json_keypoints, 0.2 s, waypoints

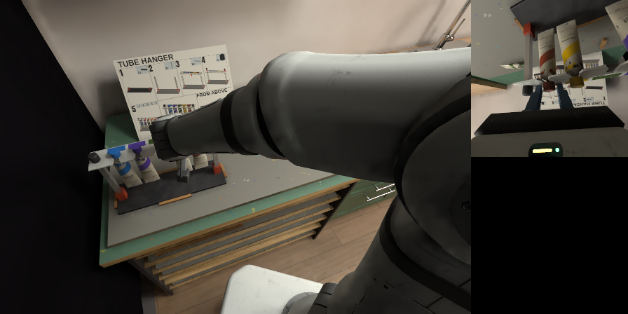R 398 383 221, 73 21 -65, -28 96 0, 30. Base. Head 14 49. Camera -1 169 624, 64 16 -75, 24 -97 0
{"arm": {"points": [310.4, 357.5, 298.1, 405.3, 359.4, 220.6, 391.3, 407.1, 220.6]}, "base": [0.0, 0.0, 0.000], "head": [0.247, 0.855]}

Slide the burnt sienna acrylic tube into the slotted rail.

{"arm": {"points": [310.3, 357.6, 298.0, 405.8, 357.5, 220.6, 390.7, 409.1, 220.4]}, "base": [-0.2, 0.1, 0.000]}
